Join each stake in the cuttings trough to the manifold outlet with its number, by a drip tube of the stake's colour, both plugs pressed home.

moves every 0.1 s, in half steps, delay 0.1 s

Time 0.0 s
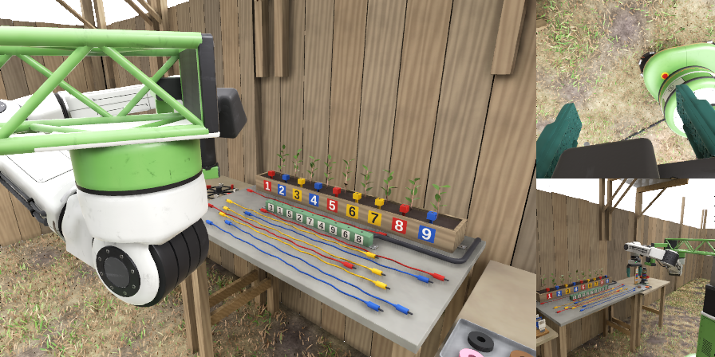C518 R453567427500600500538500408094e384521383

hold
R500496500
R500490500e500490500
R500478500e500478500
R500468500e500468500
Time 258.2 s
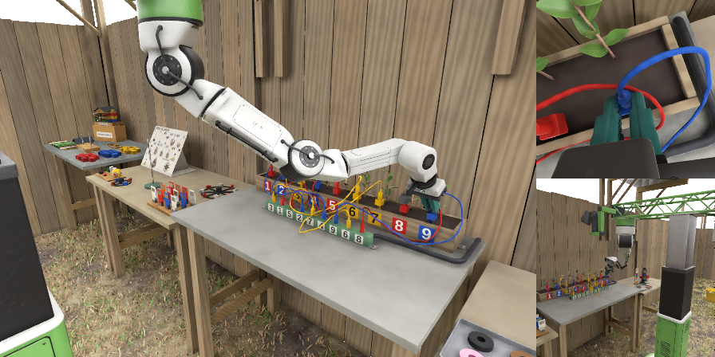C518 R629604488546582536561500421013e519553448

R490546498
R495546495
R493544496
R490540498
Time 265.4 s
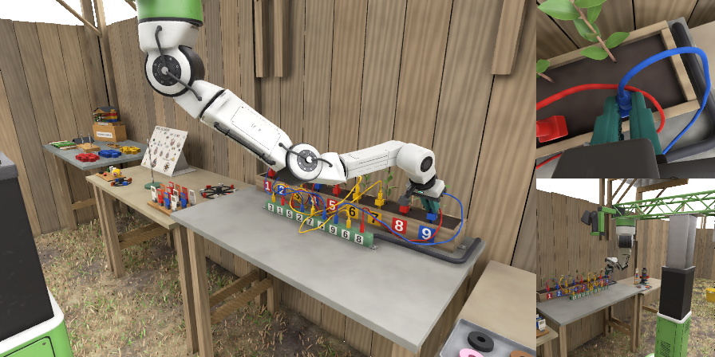C518 R629604488549579537561500421012e518555447

R494540499
R490540498
R489540495
hold
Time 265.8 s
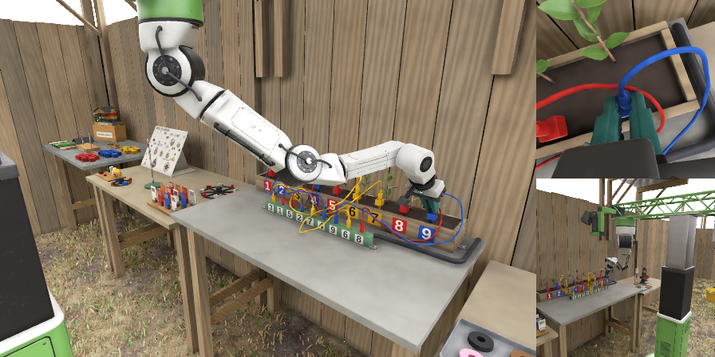C518 R629604488549579537561499421012e517556447

hold
R492522498496500507500
R496506499499500504500
R496502499
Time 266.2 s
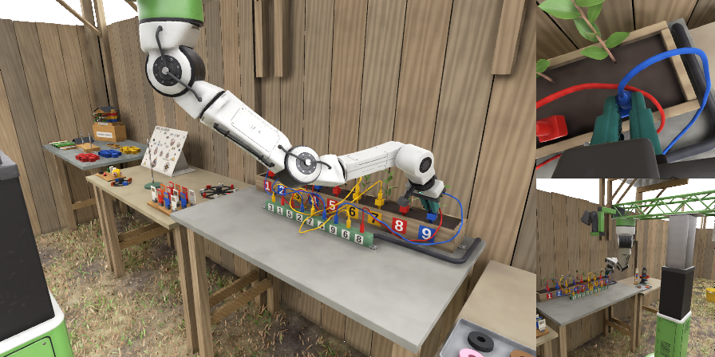C518 R629604488549578537561499421012e517556446

hold
hold
R496498499501500502500
hold
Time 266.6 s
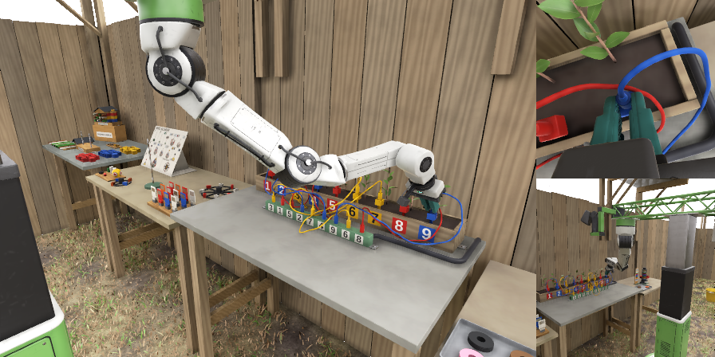C518 R629604488549579537561500421012e517556447

R494502499500500502500
R494510499497500503500
R492520498497500505500
R490530498496500507500
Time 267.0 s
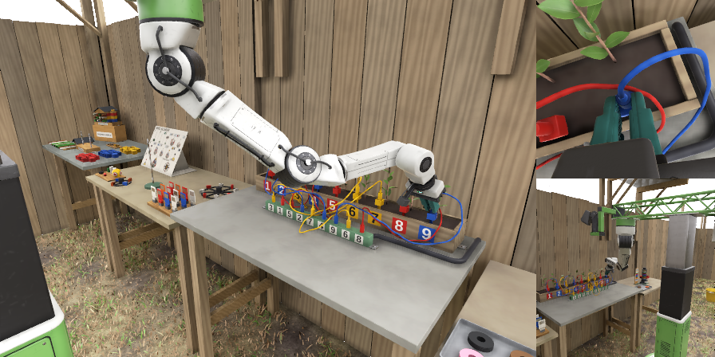C518 R629604488549579537561500421012e517556447

R488540497496500509500
R488546499493500511500
R488548499
hold
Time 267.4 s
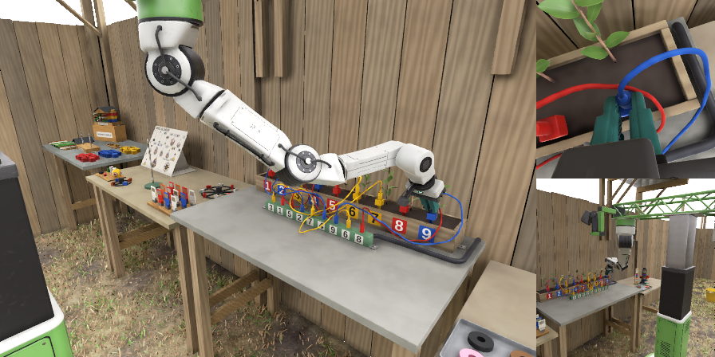C518 R629604488549579537561499421012e517555447

hold
R486548499
R484550498
R486550499
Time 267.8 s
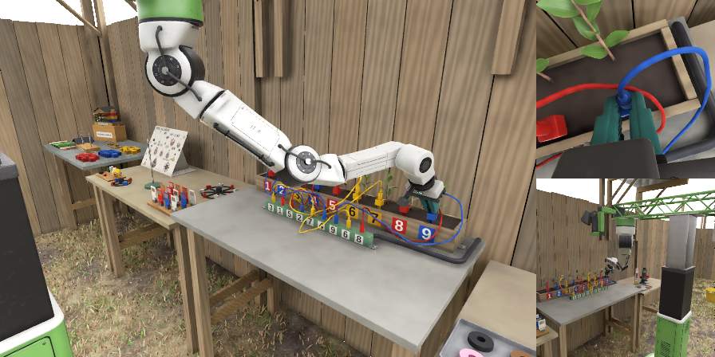C518 R629605488549579537561499421012e517556447

R488548499493500513500
hold
hold
R492530500498500508500
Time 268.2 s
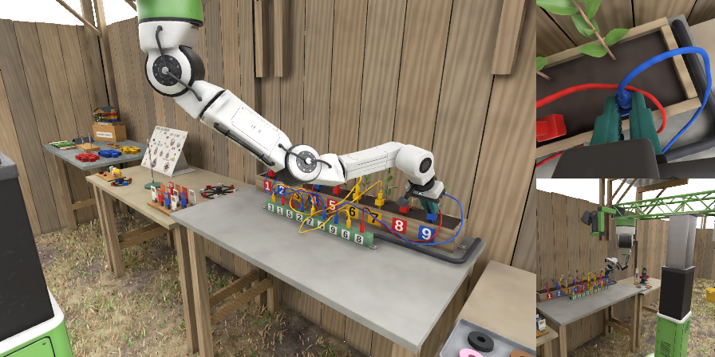C518 R629605488549579536561499421012e517555447

R496516499501500504500
R498508500501500502500
R498502500
R498500501500500500500
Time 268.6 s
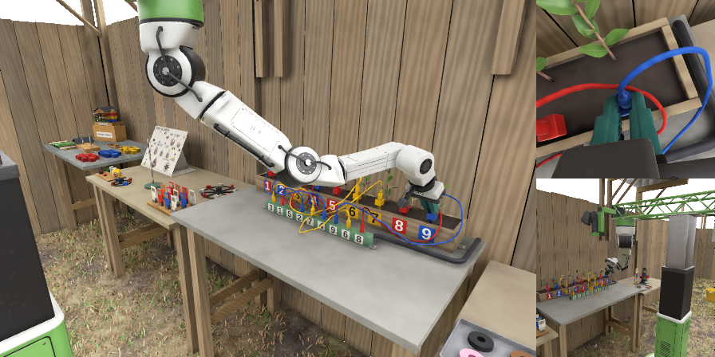C518 R629605488549579538561500421012e517556447

hold
hold
R498498500
R498496500
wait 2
R498494500500500502512
hold
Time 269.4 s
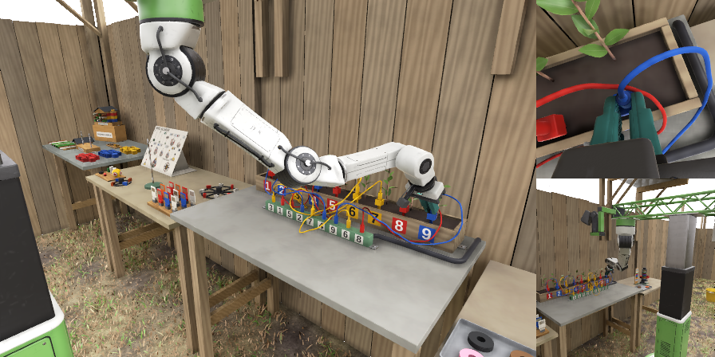C518 R629605488549579537561500421012e517556447

hold
hold
hold
R500500500
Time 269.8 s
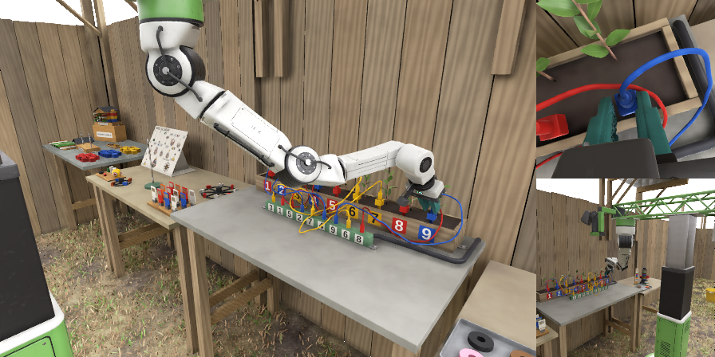C518 R629604488548579537561500421024e517556447

R498498500
R493492494
R483482486
R467468474
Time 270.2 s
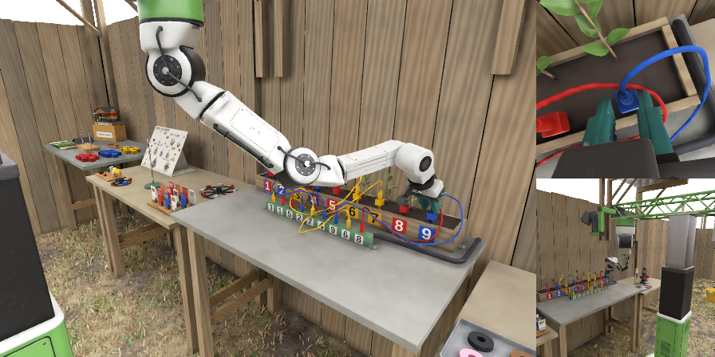C518 R628603487548579537561500421024e516557446

R455454465e462536460
R448446459
R445444454500498500540
R441442445500492500540
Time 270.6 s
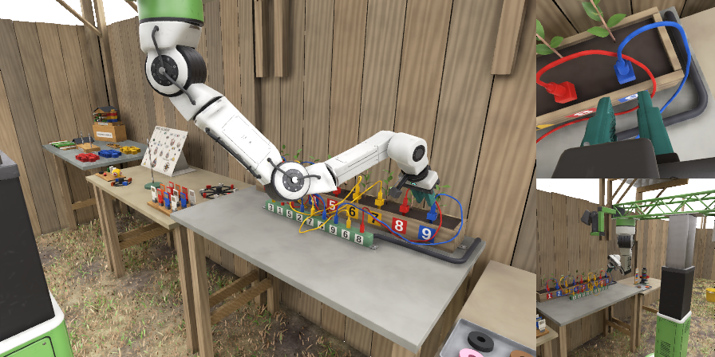C518 R617592478549579537561500421024e507565438

R443446427501480502540
R449456405501464504540
R457472389503450503540
R464484383506438501540
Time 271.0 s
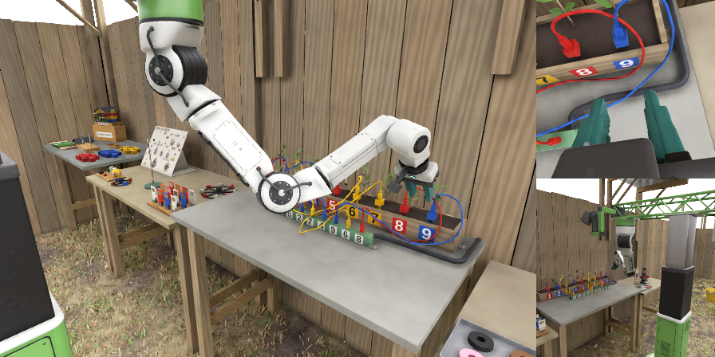C518 R606583460538579548577502437045e503566427

R469492380508434500540e522448417
R471496378511434496540
R474498385515438495500
R477498398516444494500
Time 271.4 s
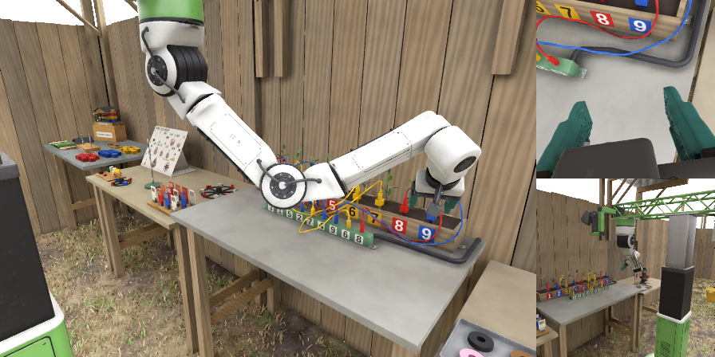C518 R599582435512574566598503479081e509554411

R482498422514458495500
R487498452507474496500
R495500478503488497500
R498500491
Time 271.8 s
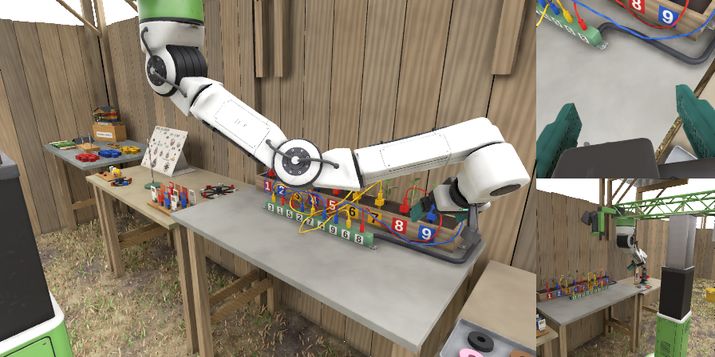C518 R597582423500569573600500501094e515543406

hold
R500500500
hold
hold
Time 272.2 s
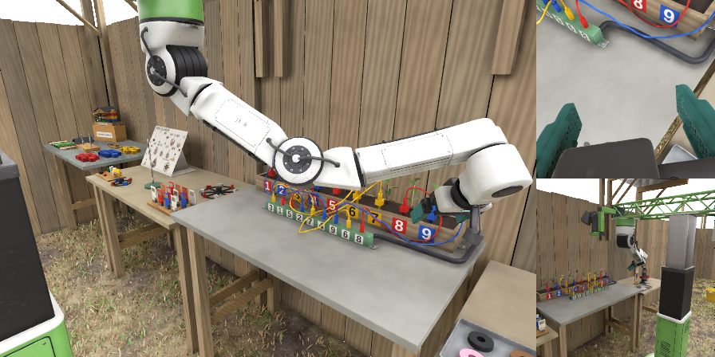C518 R597582423500569573600500501094e515543406

hold
hold
hold
hold
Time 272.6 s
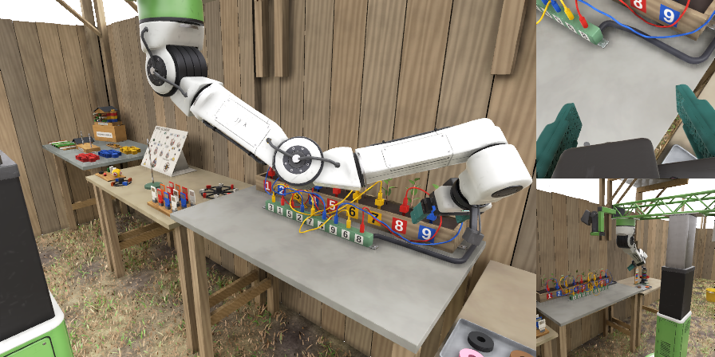C518 R597582423500569572600500501094e515543406

hold
hold
hold
hold
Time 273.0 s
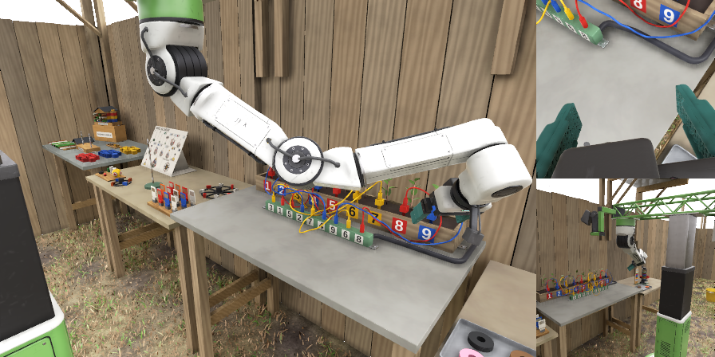C518 R597582423500569572600500501094e515543406

done
